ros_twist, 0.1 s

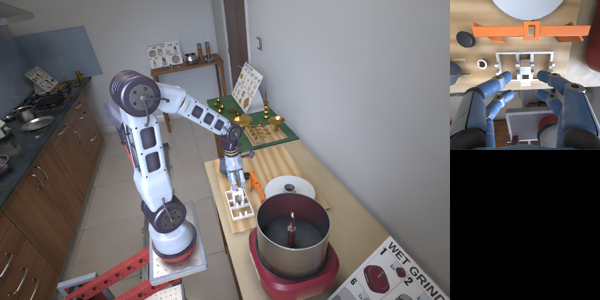R 585 122 147, 1 -2 -100, -4 -100 2, 41, tips 18 -29 147, 18 28 147, -18 29 146, -18 -28 146. Base. Camera 419 -671 870, 14 81 -56, 96 -25 -12

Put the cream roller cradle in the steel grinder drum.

twist: {linear: {x: -0.004, y: 0.018, z: -0.012}, angular: {x: 0.04, y: -0.01, z: -0.01}}
gripper: {position: 0.041}
thumb: {thumb_x: 0.000, thumb_y: 0.000, thumb_z: 0.000}
index: {index_x: 0.000, index_y: 0.000, index_z: 0.000}
middle: {middle_x: 0.000, middle_y: 0.000, middle_z: 0.000}
ring: {ring_x: 0.000, ring_y: 0.000, ring_z: 0.000}
cmd_vel: {linear: {x: 0.000, y: 0.000}, angular: {z: 0.00}}
